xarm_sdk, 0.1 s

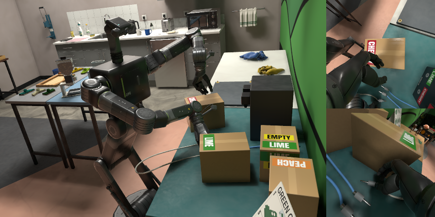R 512 54 52, 23 13 -96, 63 -77 5, 18, tips 16 29 124, 24 67 126, 6 57 123, -10 40 62, -22 40 57. L 365 296 252, 51 3 -86, 85 -21 49, 32, tips 15 -23 125, 24 -70 125, 6 -70 125, -10 -40 66, -21 -39 60. Base. Camera 1151 -980 857, -61 68 -42, 78 62 -13
right.set_servo_cartesian([511.7, 53.6, 51.9, 176.9, -15.2, 40.0])
right.set_gripper_position(161)
right.move_thumb(15.8, 28.7, 124.1)
right.move_index(24.4, 66.7, 125.8)
right.move_middle(5.9, 57.0, 123.0)
right.move_ring(-9.7, 40.0, 61.9)
right.move_little(-21.7, 40.0, 56.7)
left.set_servo_cartesian([365.4, 296.1, 252.1, 150.4, -7.6, 80.4])
left.set_gripper_position(286)
left.move_thumb(15.0, -22.9, 124.5)
left.move_index(23.7, -70.1, 125.2)
left.move_middle(6.0, -70.3, 125.1)
left.move_ring(-9.9, -40.1, 65.8)
left.move_little(-21.4, -39.1, 59.5)
base.move(0.0, 0.0, 0.0)

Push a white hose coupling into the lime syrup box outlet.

right.set_servo_cartesian([508.2, 45.2, 56.2, 177.2, -15.4, 44.7])
right.set_gripper_position(324)
right.move_thumb(15.4, 23.0, 124.6)
right.move_index(24.2, 70.4, 125.3)
right.move_middle(6.9, 80.4, 125.4)
right.move_ring(-9.7, 40.1, 63.7)
right.move_little(-21.5, 39.8, 58.8)
left.set_servo_cartesian([365.3, 295.4, 252.4, 150.4, -7.7, 80.3])
left.set_gripper_position(285)
left.move_thumb(14.6, -23.2, 124.2)
left.move_index(23.6, -70.1, 125.2)
left.move_middle(5.9, -70.3, 125.1)
left.move_ring(-9.9, -40.0, 65.4)
left.move_little(-20.7, -39.3, 59.0)
base.move(-0.3, 0.4, 0.0)
